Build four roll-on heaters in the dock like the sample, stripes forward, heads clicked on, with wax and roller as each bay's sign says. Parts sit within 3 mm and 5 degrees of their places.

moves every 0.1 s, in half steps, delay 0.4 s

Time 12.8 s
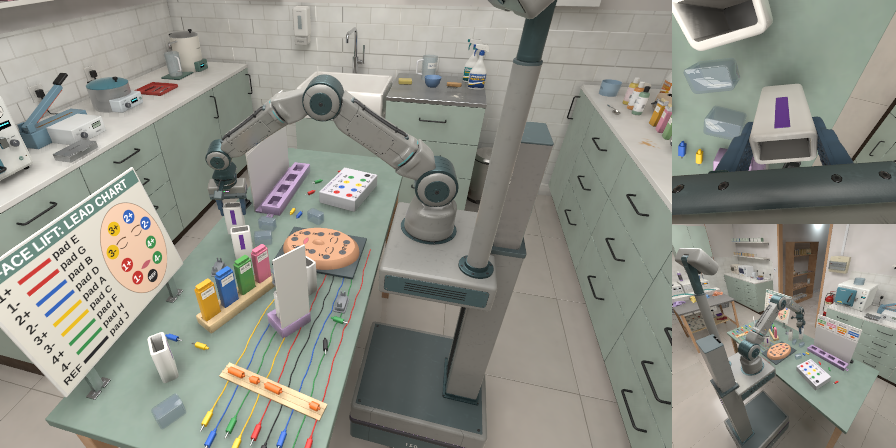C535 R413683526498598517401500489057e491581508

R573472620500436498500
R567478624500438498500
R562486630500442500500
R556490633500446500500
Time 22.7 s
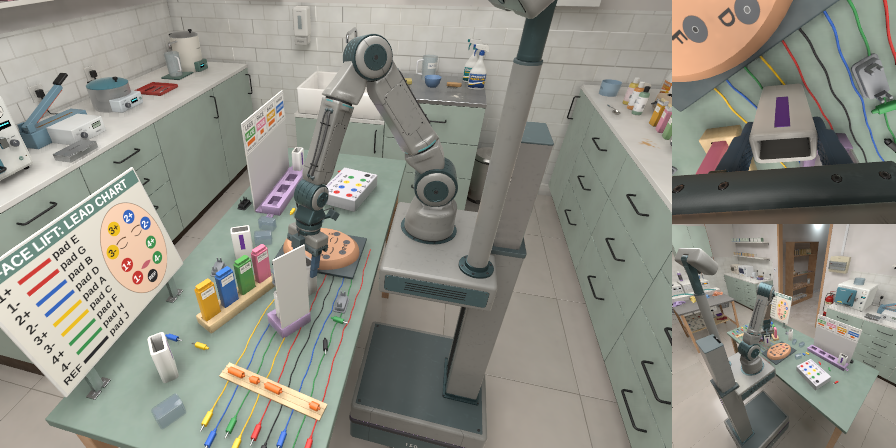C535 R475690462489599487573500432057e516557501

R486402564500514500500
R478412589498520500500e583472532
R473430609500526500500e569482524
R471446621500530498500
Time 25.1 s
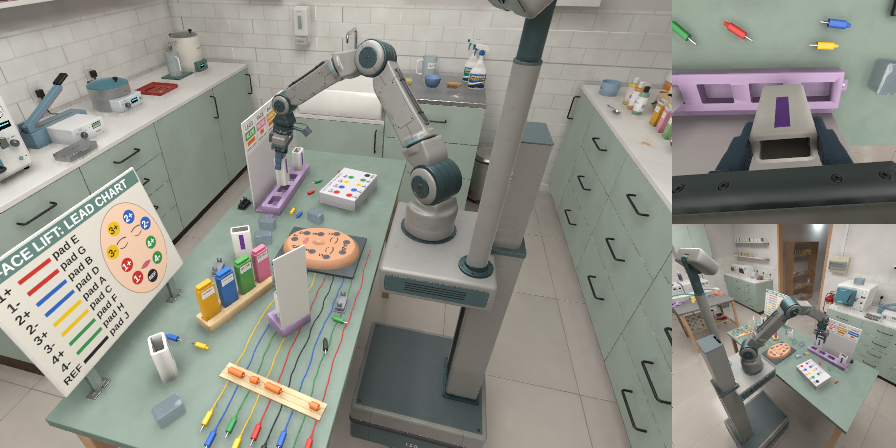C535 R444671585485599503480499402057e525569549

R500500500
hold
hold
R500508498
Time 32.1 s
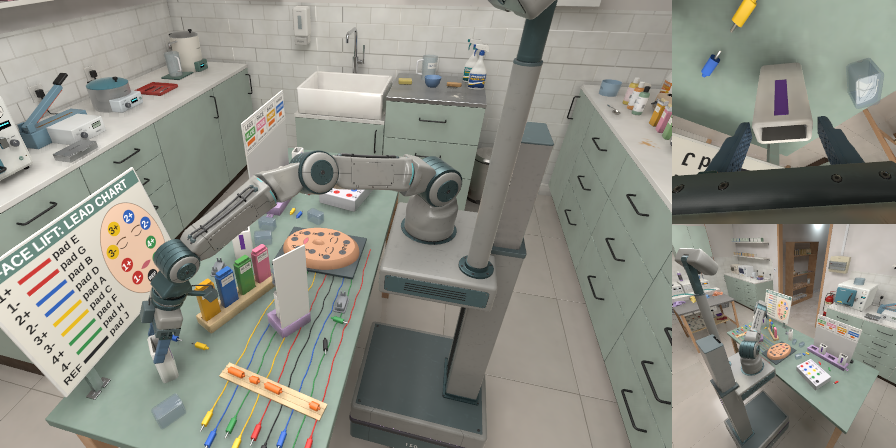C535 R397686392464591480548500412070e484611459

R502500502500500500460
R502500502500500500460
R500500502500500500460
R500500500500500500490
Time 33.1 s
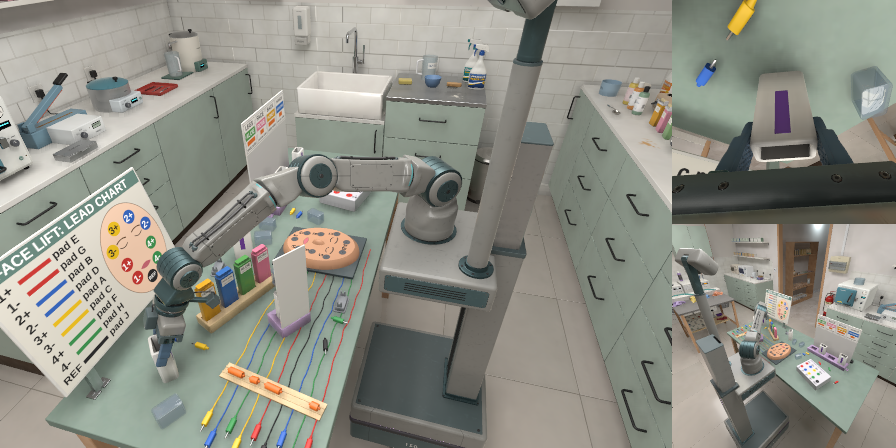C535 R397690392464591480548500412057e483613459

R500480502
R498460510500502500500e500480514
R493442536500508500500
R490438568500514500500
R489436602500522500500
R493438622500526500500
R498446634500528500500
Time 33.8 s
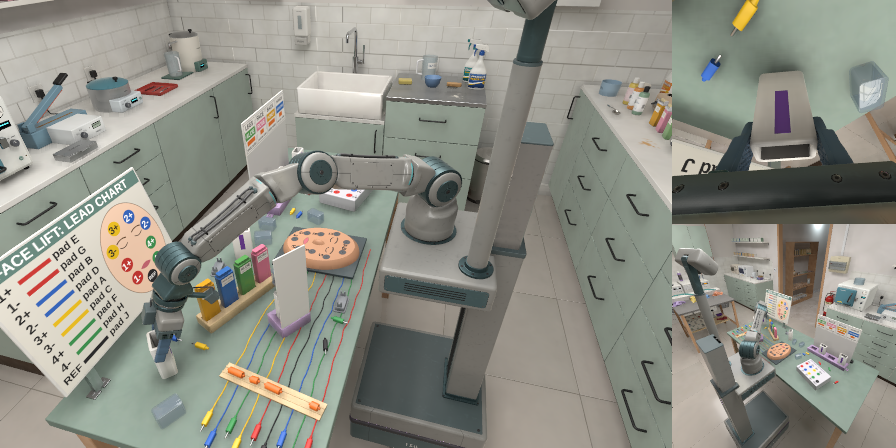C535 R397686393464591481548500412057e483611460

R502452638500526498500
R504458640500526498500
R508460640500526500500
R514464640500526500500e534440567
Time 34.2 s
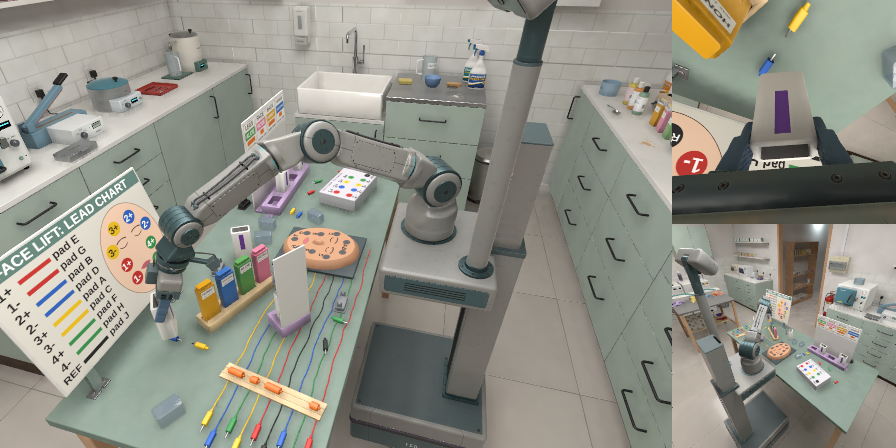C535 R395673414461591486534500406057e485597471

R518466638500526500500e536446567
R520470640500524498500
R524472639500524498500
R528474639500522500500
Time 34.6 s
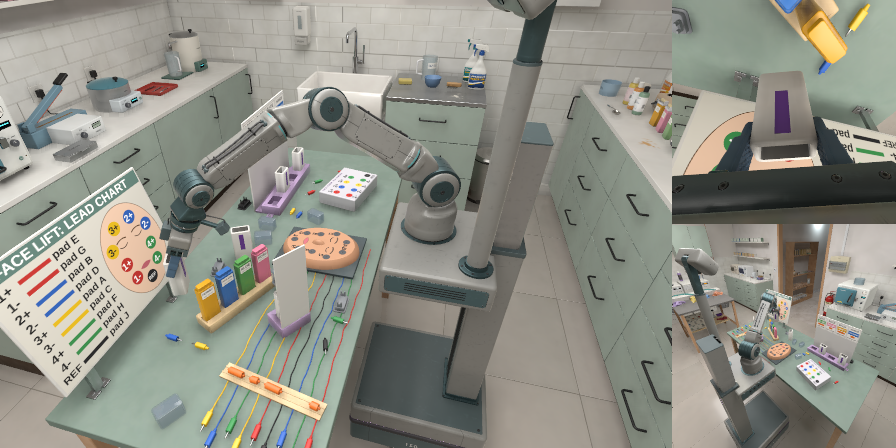C535 R396665442460591493516500401057e491582485

R532476639500520500500
R534482639502520500500
R536484639502520500500
R540488637500518498500
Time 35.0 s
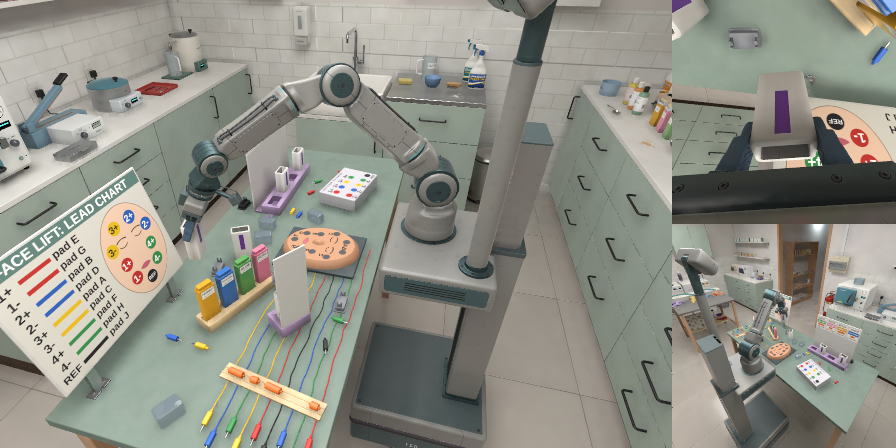C535 R400659470460591500499499400057e498572498

R544488637500516498500
R546494637500514500500
R548498633500510500500e542484555
R552502631500508500500e540488557
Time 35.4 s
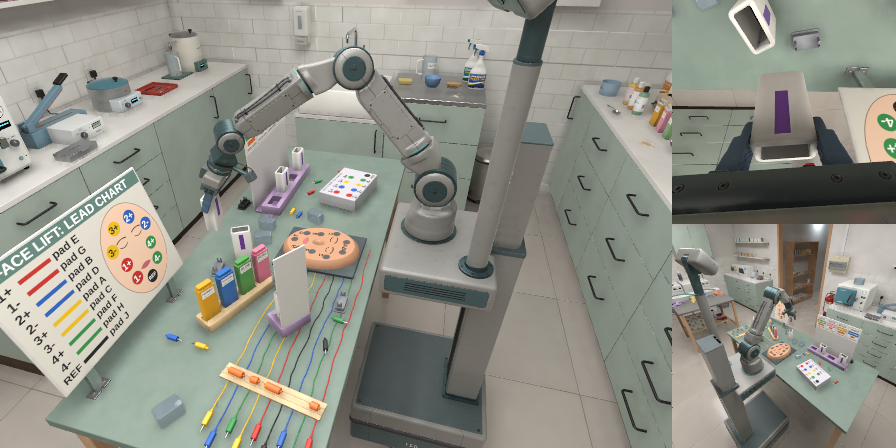C535 R406656497460591506486500401057e507564507

R554508633500506498500e540492557
R558516628500504500500e538496555
R557524626e536502557
R561536620e532508561
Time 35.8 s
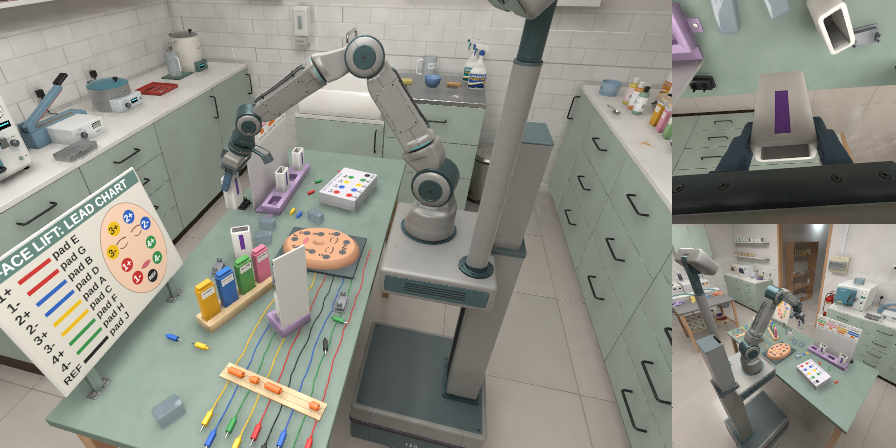C535 R415655524461591509477499403057e516560517

R559550614
R551566593
R540576569
R525568539
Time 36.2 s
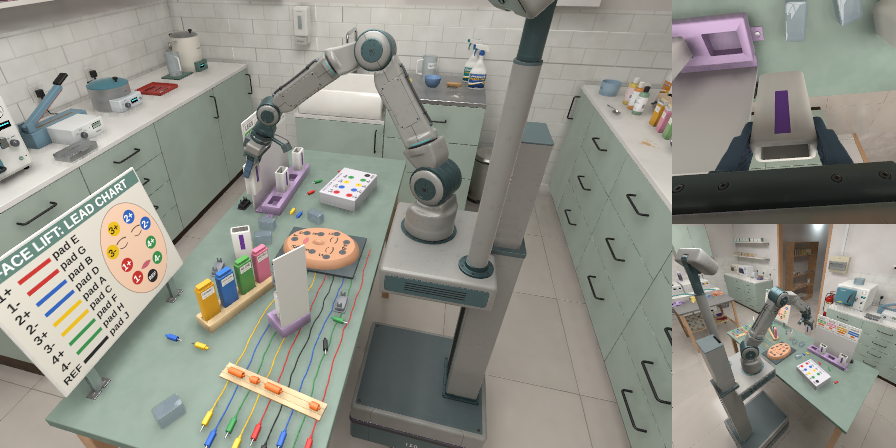C535 R426659550461591510475499403057e523559529

R513550520
R504526504
R500510500
hold
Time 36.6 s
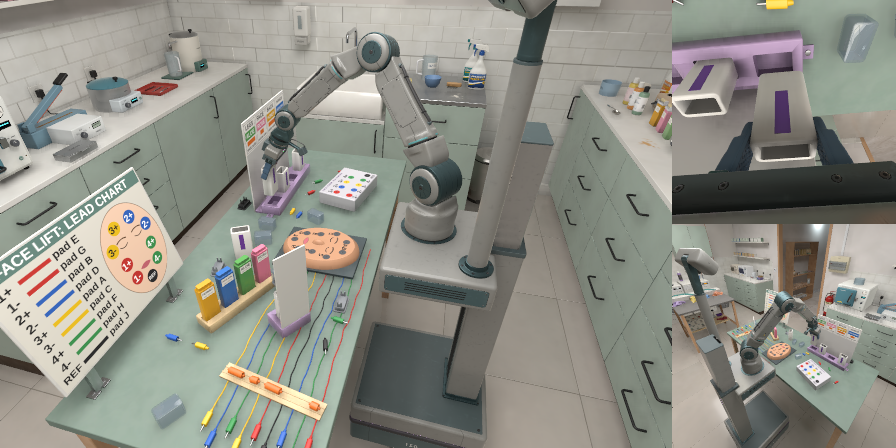C535 R436672568461591510475499403057e526563541

R500498500
hold
R500504498
R502512498
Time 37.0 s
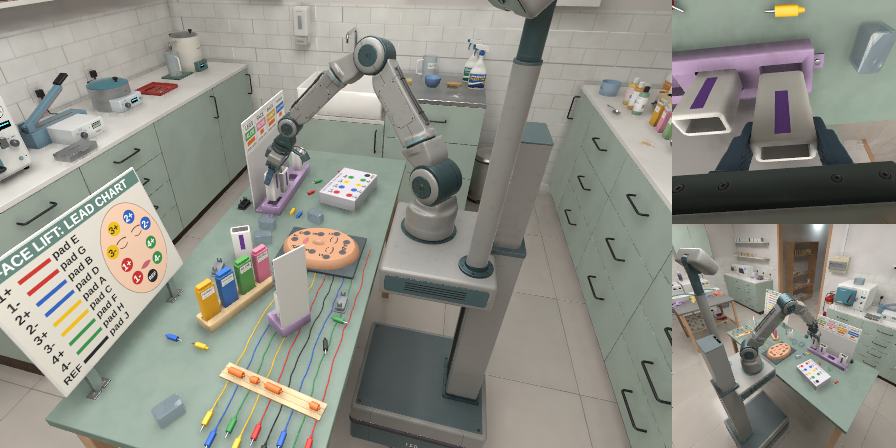C535 R436677569461591510475499403057e524566544

R502520498
R502522500
R500522500
R500524500
R500526498
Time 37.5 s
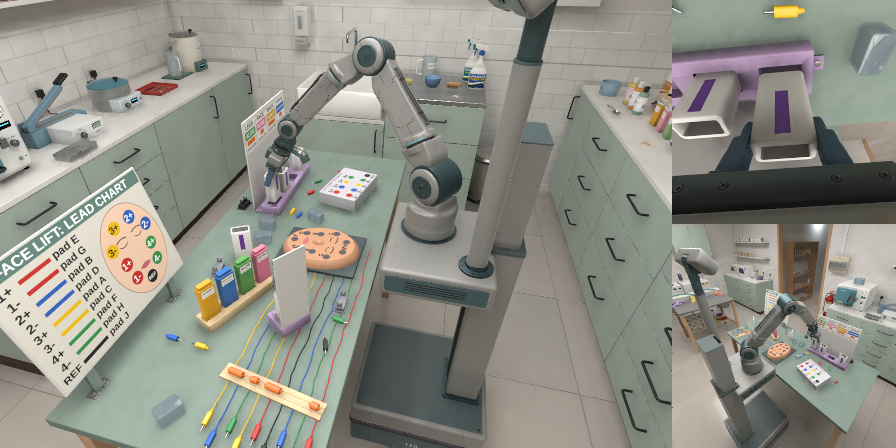C535 R436679569461591510475499403057e523567544

R500526500
R500518500
hold
hold
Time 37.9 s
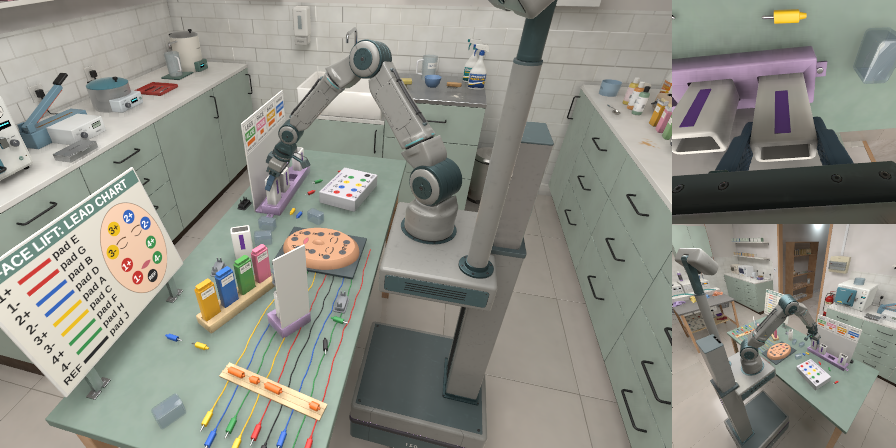C535 R437684569461591510475499403057e521569545

R500502500500500500510
hold
hold
hold
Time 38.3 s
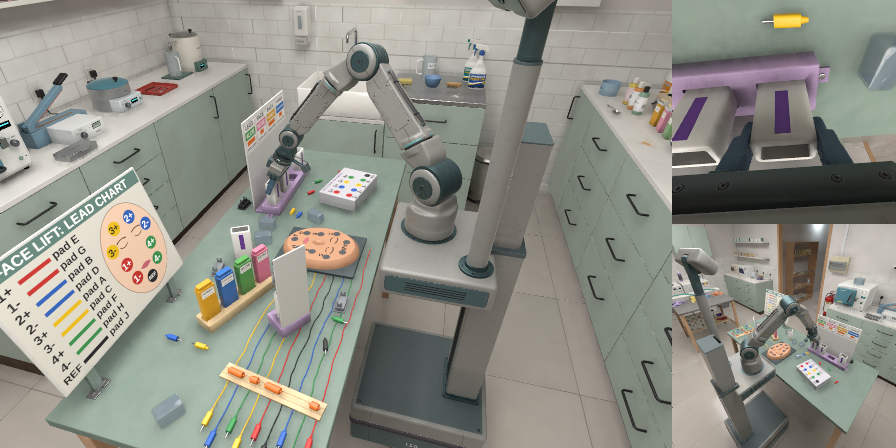C535 R437687569461591510475499403057e519570545

R502478500
R500458500
R500438498
R498432492500504498500
R493430468500516496500
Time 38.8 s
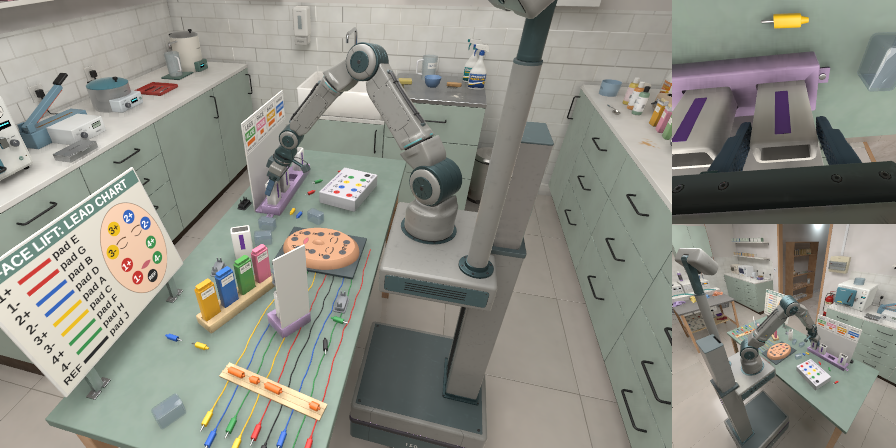C535 R437687569461591510475499403067e519570545

R486436438498528494500
R477448405496540492500
R473462389494550490514e467480401
R471476377494556488500e459492405
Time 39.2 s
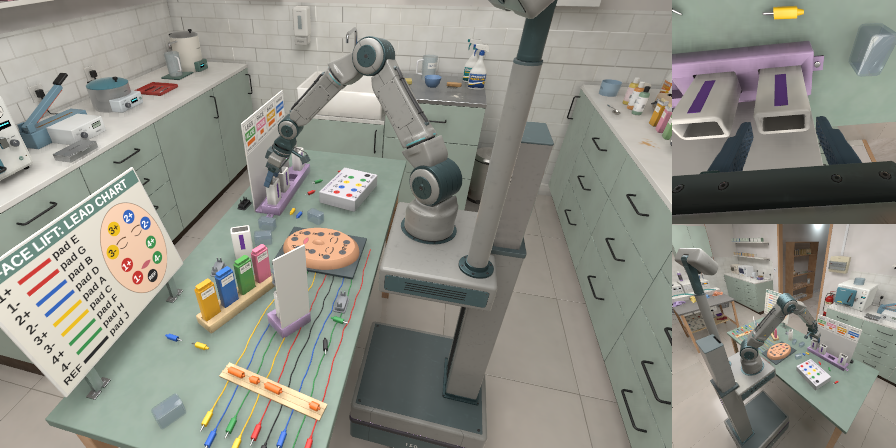C535 R437677568461592510474500404067e524566542

R473486373494558488500e458504415
R470498371492560490500
R470506371490560492500
R471516373490558492500
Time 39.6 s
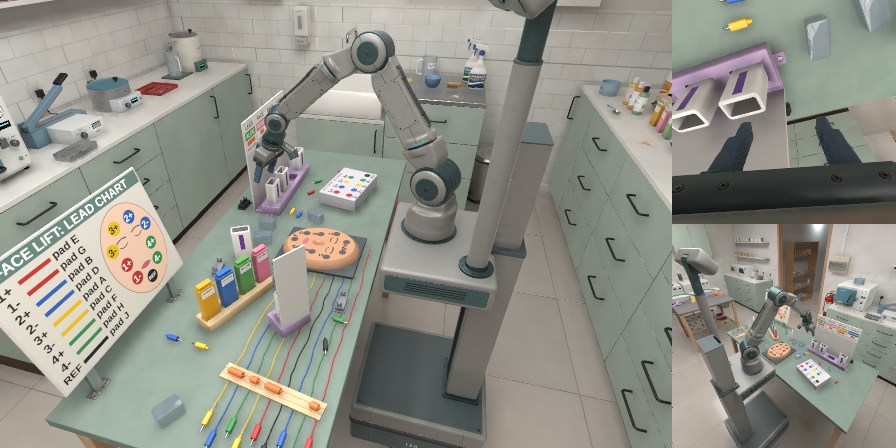C535 R433666552469594517450499413079e520559524

R473528375490556494500
R475540391490548496500
R480548411490540498500
R489548446494526498500
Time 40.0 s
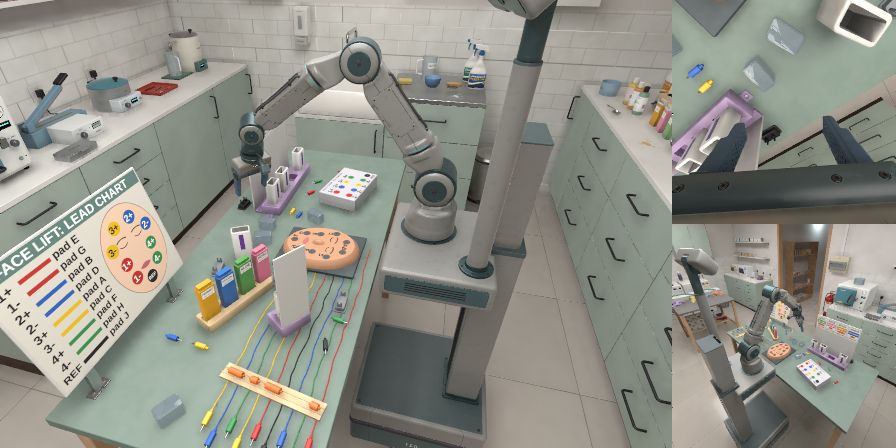C535 R427665526484597521420500440081e511561508

R493542472496512500500
R498524490498504500500
hold
hold
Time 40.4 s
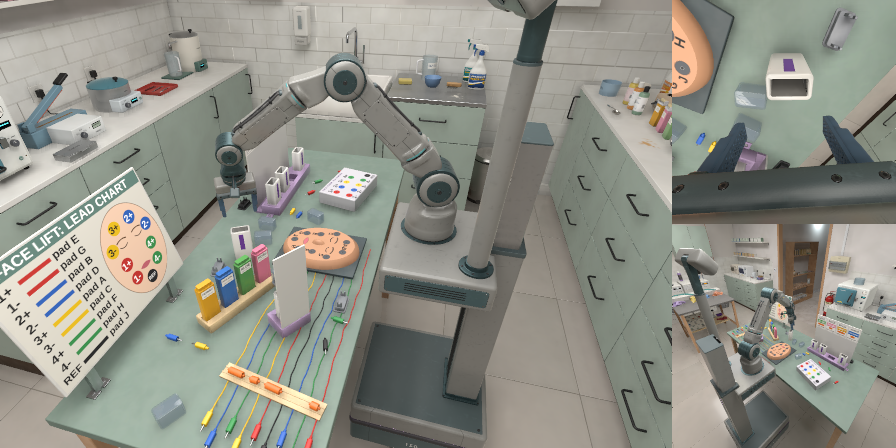C535 R423672504495598518404500471081e501568498

hold
R502516500500498500500
R504534500500498500489
R504548498
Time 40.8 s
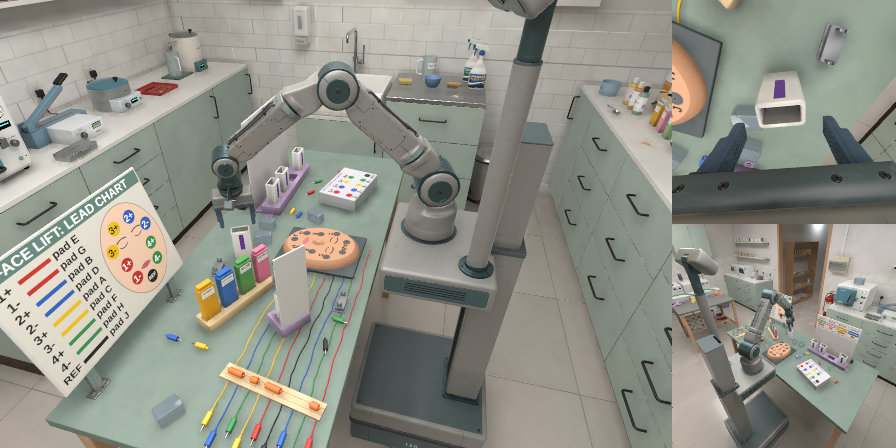C535 R422678500496599517403500477081e498572496

R502550500
R502544500
R502536502
R500520500
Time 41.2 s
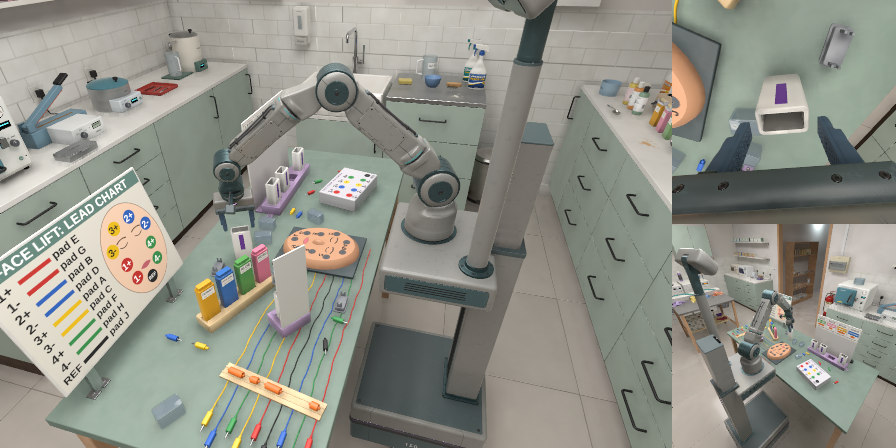C535 R422682500496599517403500476070e497573496

hold
R500500500
R500500500500500500460
R500500500500500500460
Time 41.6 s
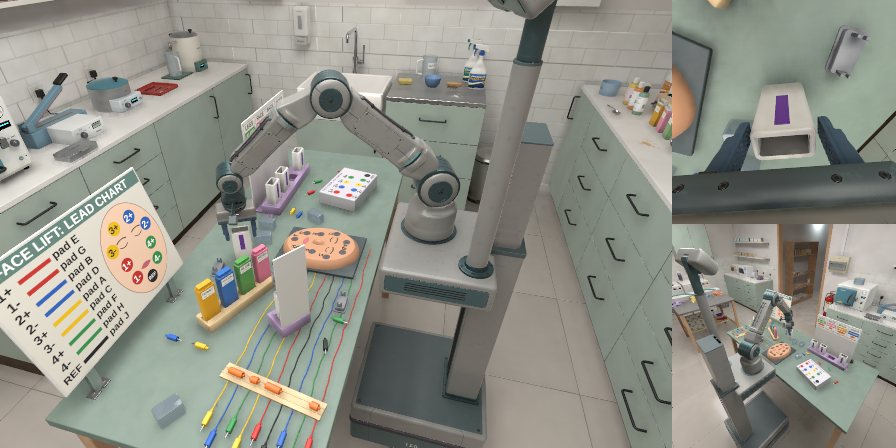C535 R423690500496599517403500476070e494576495

R500500500500500500460
R500500500500500500490
R500500500500500500490
R500500500500500500490
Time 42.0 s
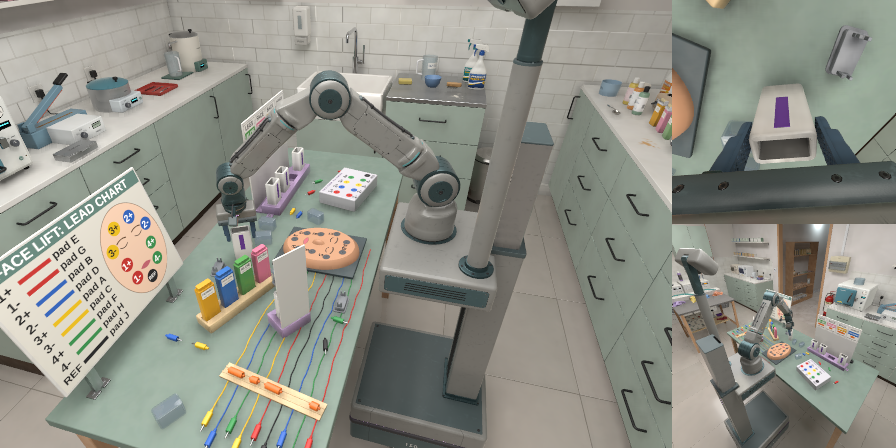C535 R423690500496599517403500476057e493577495

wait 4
R502480502498500500500
R504458508496498500500
R515436528488494496500
R527428553478490495500e542460577
R542432583474484491500e551460599
R557440606474478491500
R565456616476472491500
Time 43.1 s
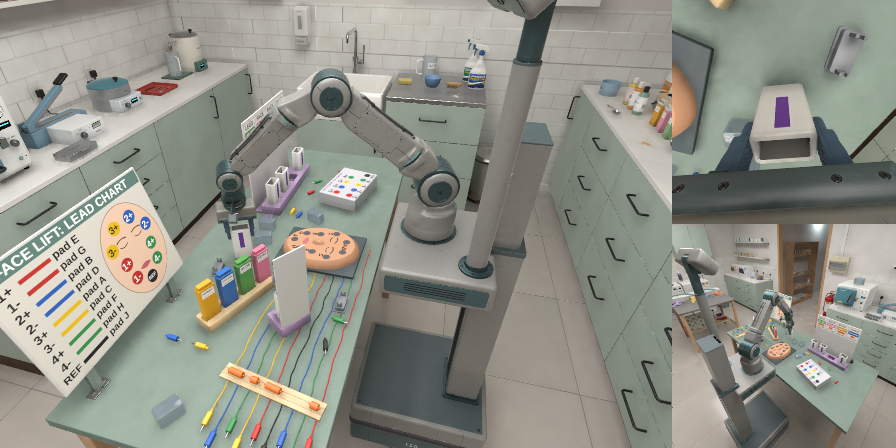C535 R423687500496599516403500475057e495575496

R565468622480468491500
R565482626484466492500
R564488628488466492500
R566494628490464492500
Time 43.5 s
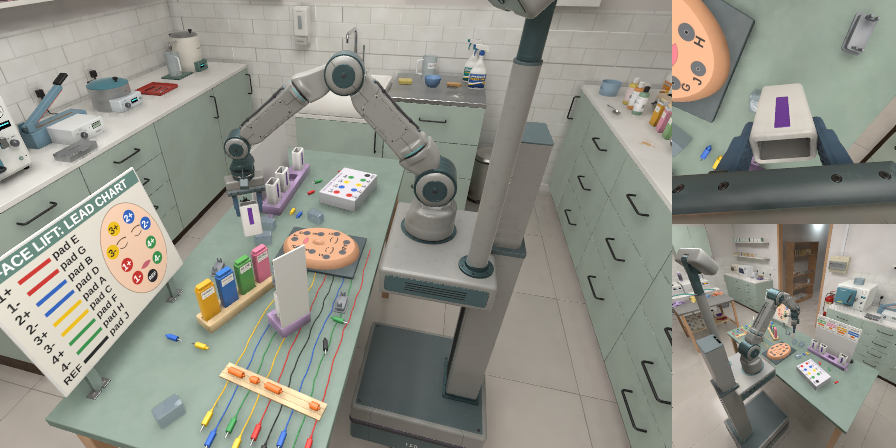C535 R430674515500600500406500465057e504567513

R562498630494464494500
R558504632496462496500
R554508635498462498500e522524567
R548512637500460500500
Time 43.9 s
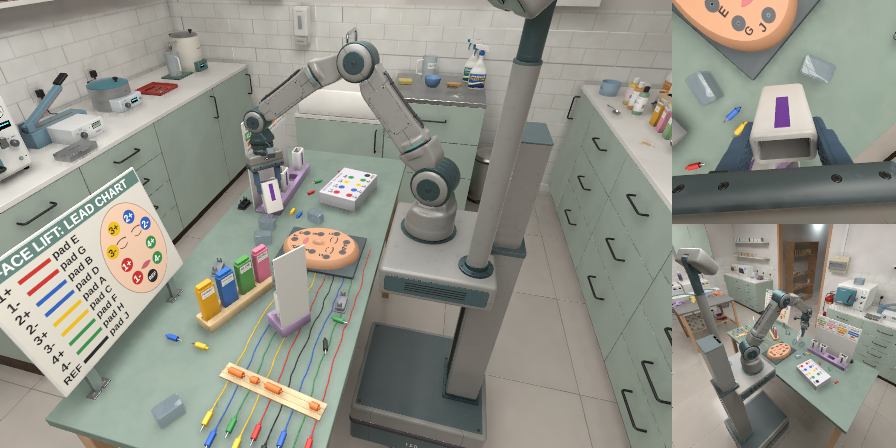C535 R443669540507599489416500445057e513566528

R540516641504460502500
R524518641506458510500
R506522640510458518500
R478524629515462528500
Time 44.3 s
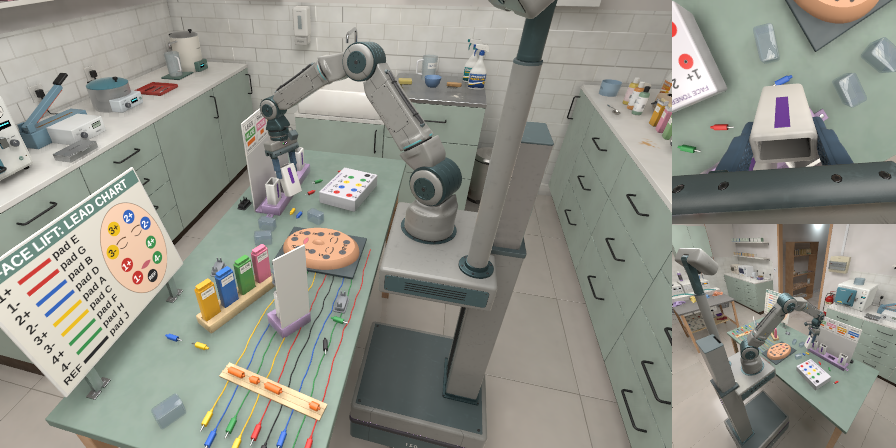C535 R454670566513598488434499425057e517569541

R453522609517468536500
R444516576515478536500
R453510545511486530500
R471504519505494520500
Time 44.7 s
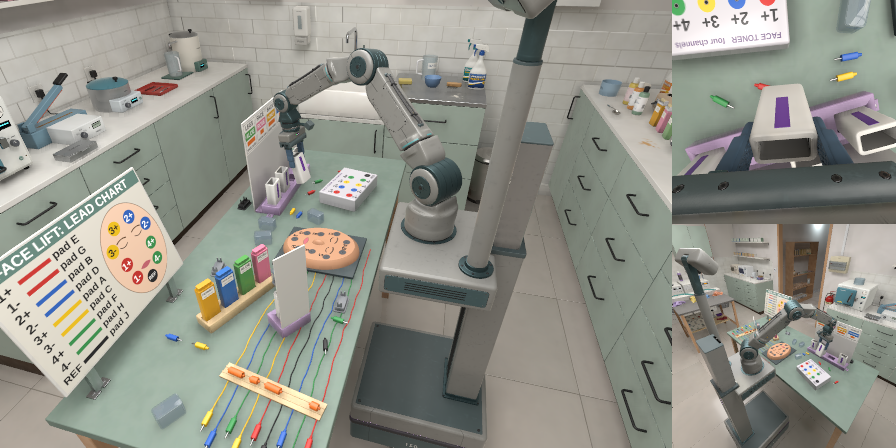C535 R459674595509599494458499409057e520576554

hold
hold
hold
hold
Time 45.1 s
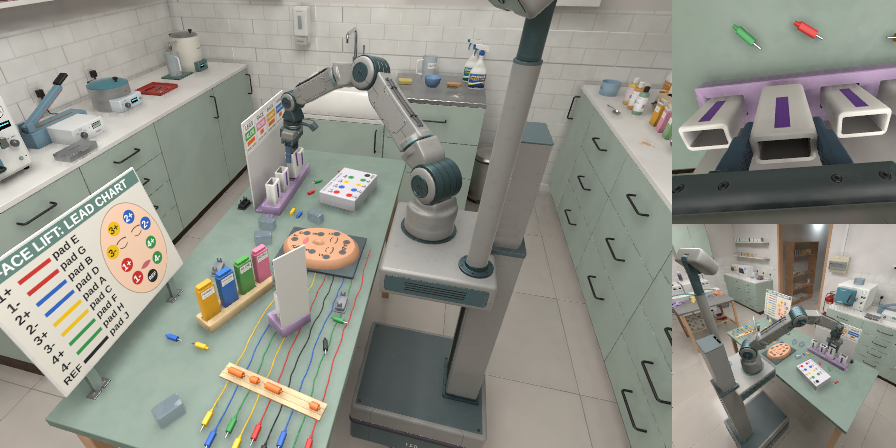C535 R451678612488599503474500404057e523583562

hold
R498508498
R498518498
R498524500
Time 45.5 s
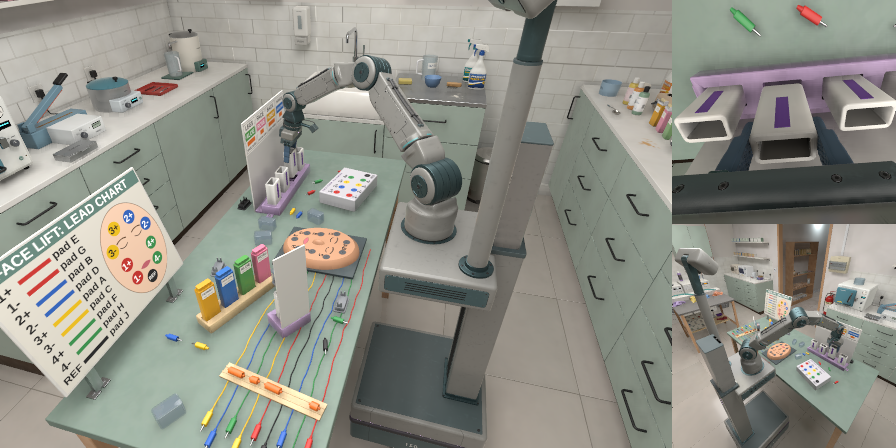C535 R449678612484599504475499403057e523583563

R498522500
R500522500
R500524500
R500526500
R500524500
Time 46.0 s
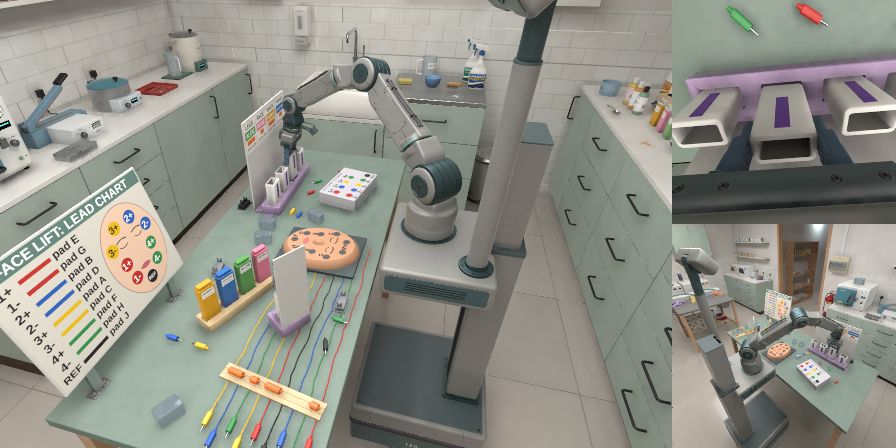C535 R449681612484599503474499403057e523584563

hold
R500504500
hold
hold
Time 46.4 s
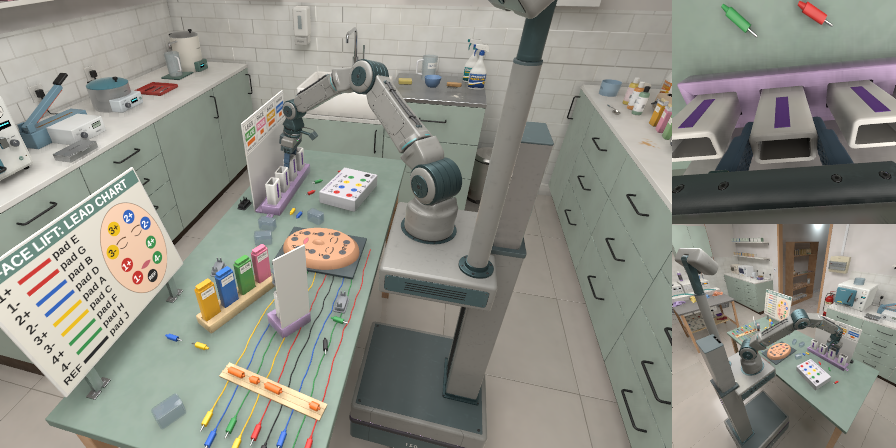C535 R449686612484599504474499403057e522586564

R500502500500500500510
hold
hold
hold
hold
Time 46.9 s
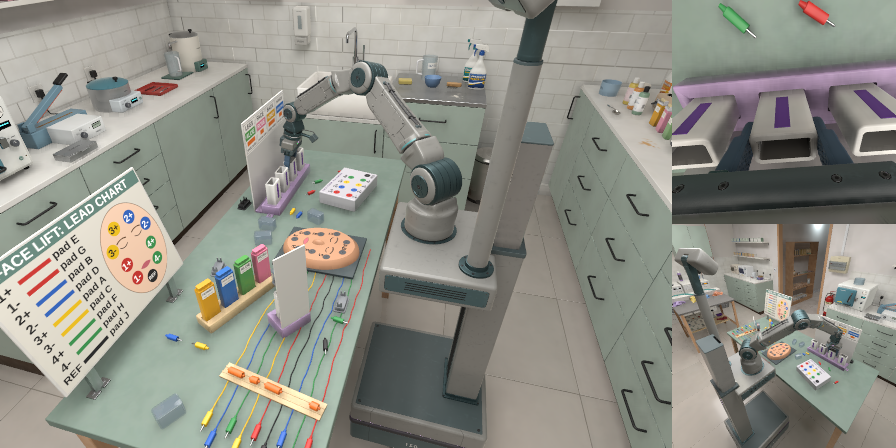C535 R449687612484599504474499403057e521587565

hold
R500478500
R500456500
R502442498
R504448494e516476490
R503452476500502500500e516468482
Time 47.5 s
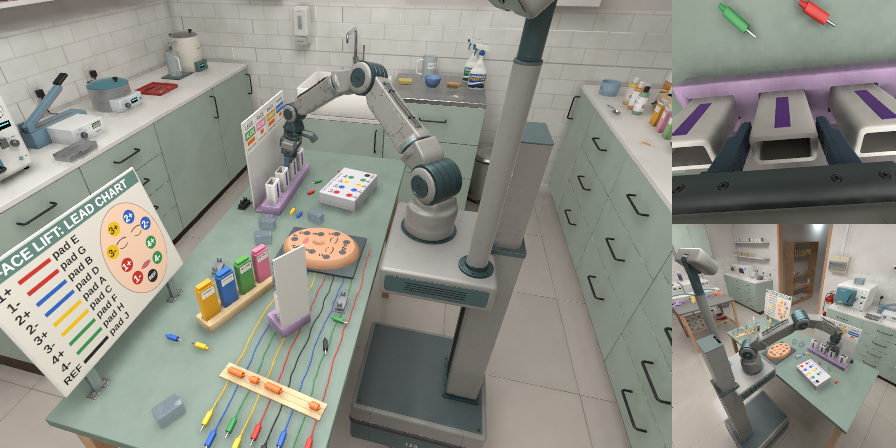C535 R449688612484599504474499403067e521587565

R503456452500504500500e515456470
R498456416500506500500
R491458390500506500500
R487464372500508500500
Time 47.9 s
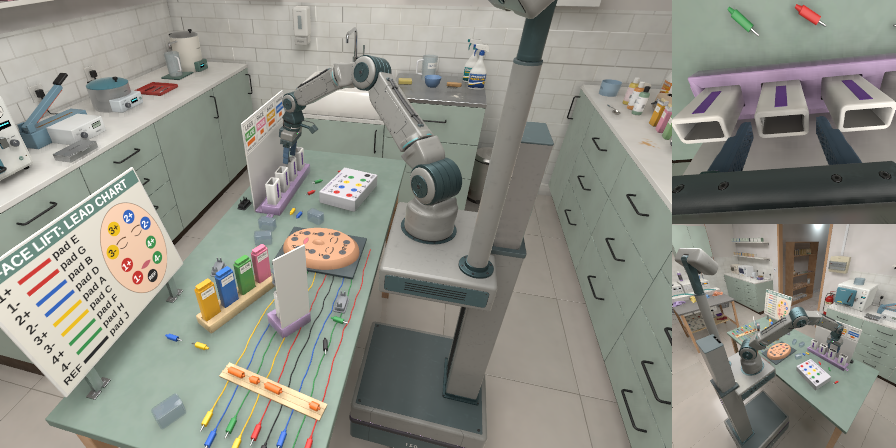C535 R449677611483599504474499403067e523583563

R482468366500510500500
R480474362500510500500
R480478362500510500482
R480480362498510500500
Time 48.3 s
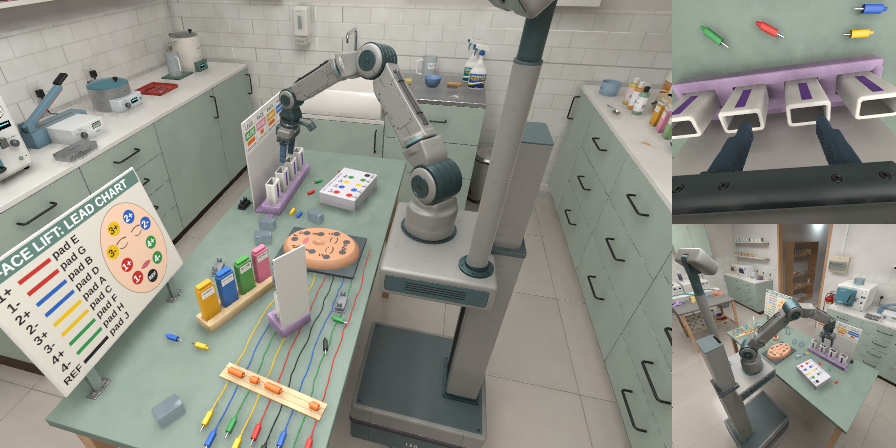C535 R448669594483598505471500404067e526572553

R478482363498510500500
R476484363500508498500
R476488363500508498500
R476488363500510500500e491488446
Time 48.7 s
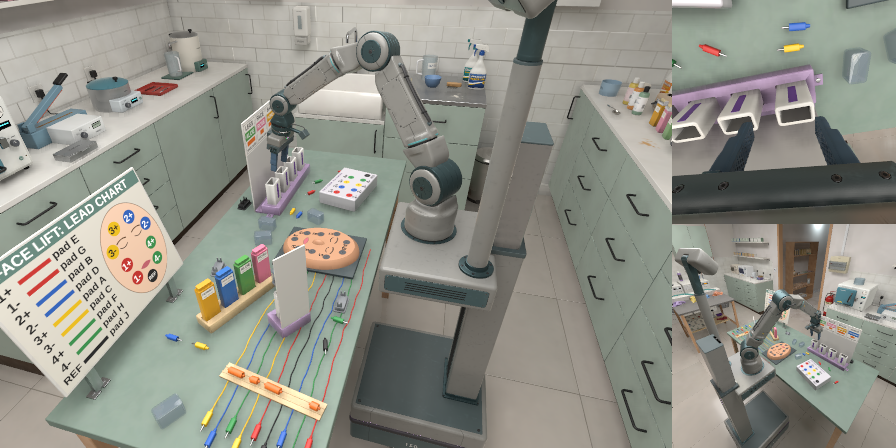C535 R445664566484598507464500407051e526562537

R476490363498510500500
R474490363500510500500
R474494363500510500500
R476496363500510500500
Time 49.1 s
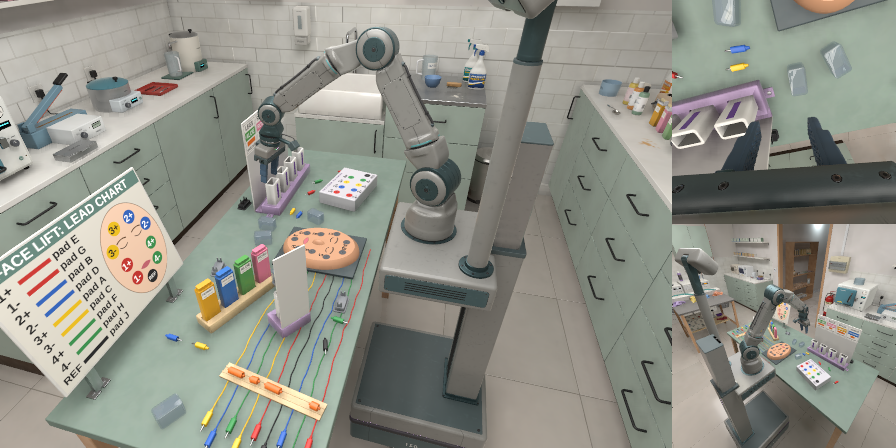C535 R440661539485599507458500409049e524557523

R476496363498510502500
R474498363500510502500
R474500363500510500500
R474504363500510500500
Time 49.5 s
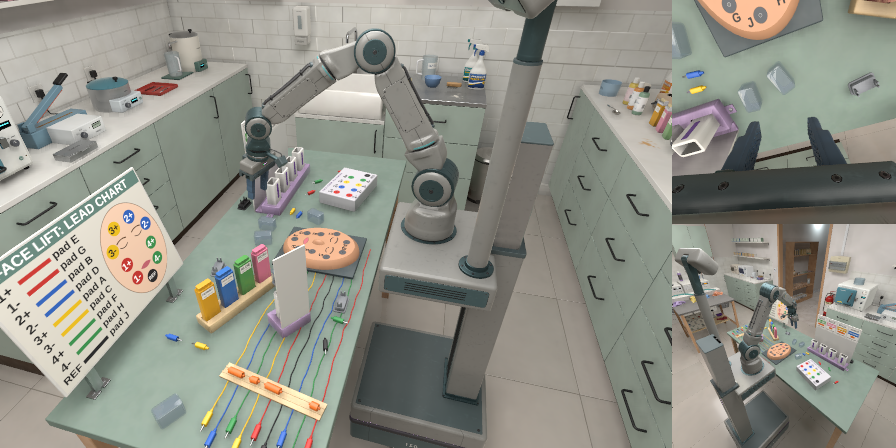C535 R436659511485599509451500413049e521556513

R474506363498510500500
R474510363500510500500
R474514365500510500500
R477522377500508500500e456544441
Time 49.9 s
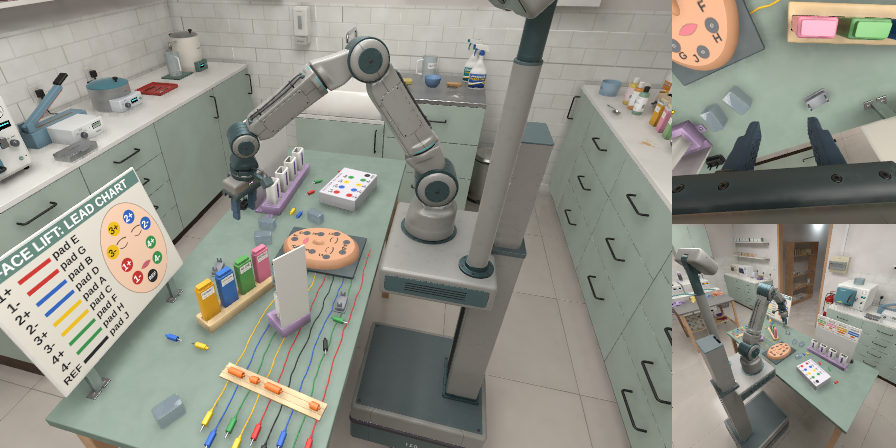C535 R431659484486598510445500416049e515558501

R479528395498508502500e461544449
R486534428
R493532458
R498520484500500500500
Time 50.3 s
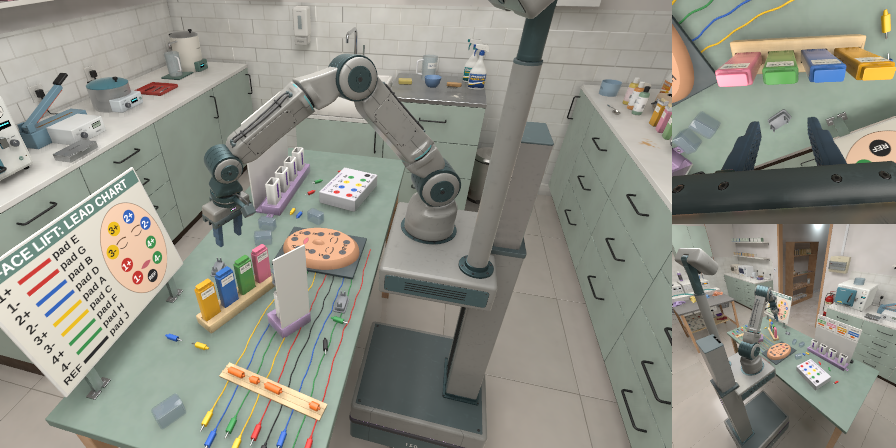C535 R426661456487599511439501421049e506565488

hold
R500500500
hold
R500500500
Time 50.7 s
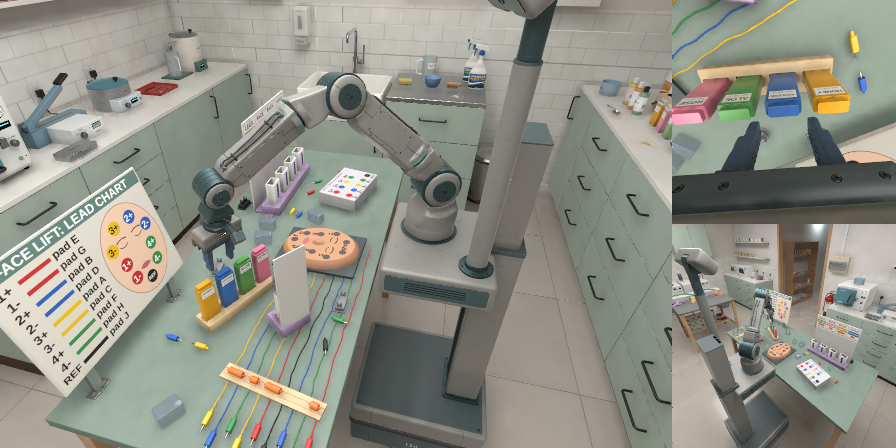C535 R424667443487598511437500422049e500572480

R502510500
R504526500
R506538500
R502540500
R502536500
R500532500
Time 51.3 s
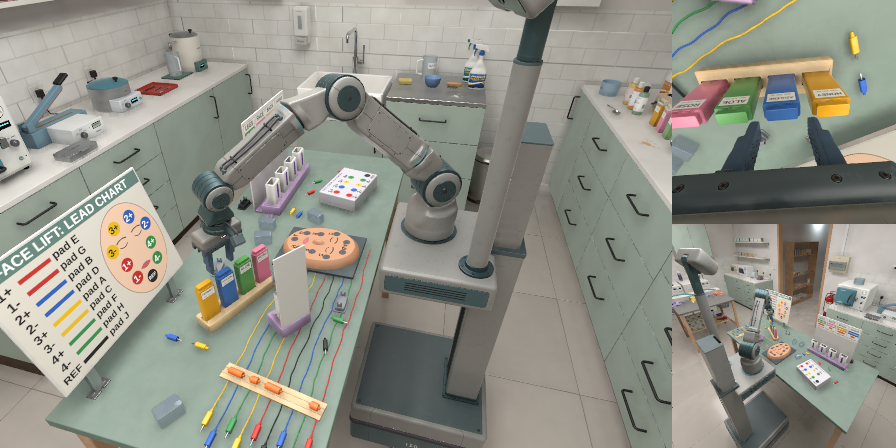C535 R424669443487599511437500422049e499573479

R500522500
hold
hold
hold
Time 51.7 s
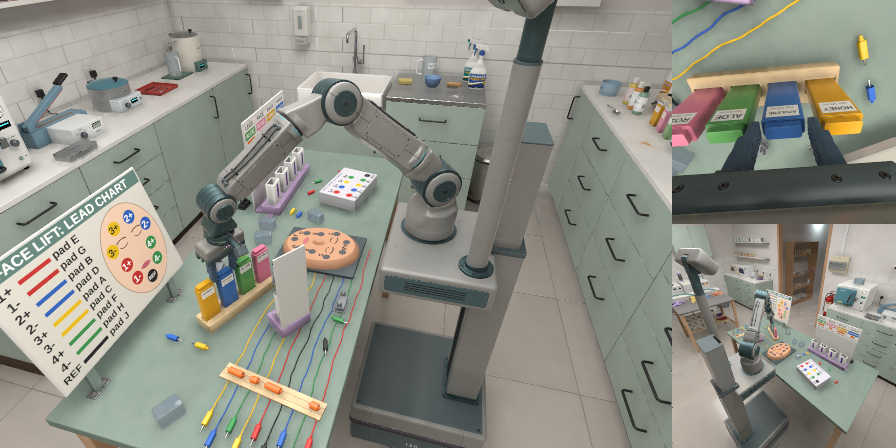C535 R425677443487599511437500422049e498575478

R500500500500500500460
R500500500500500500460
R500500500500500500490
R500500500500500500490
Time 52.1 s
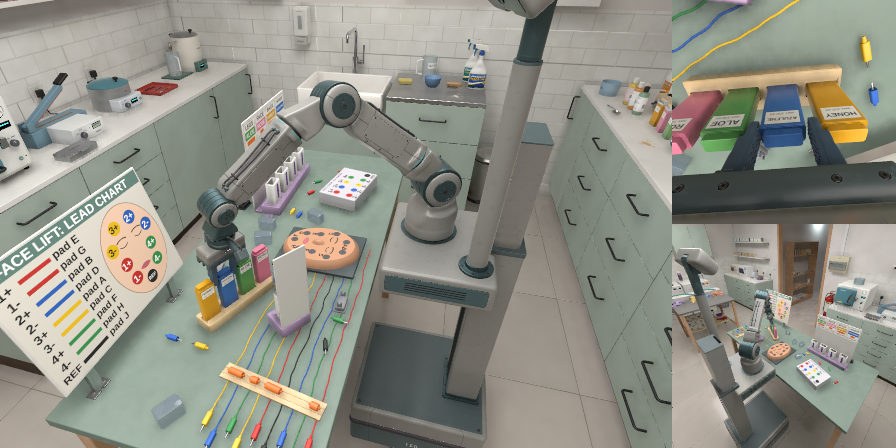C535 R425679442487599511437500422049e497576477

R500500500500500500490
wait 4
R500480500
R500458502
R496450506502498504500
R492458516506498508500
R487470542510494514500
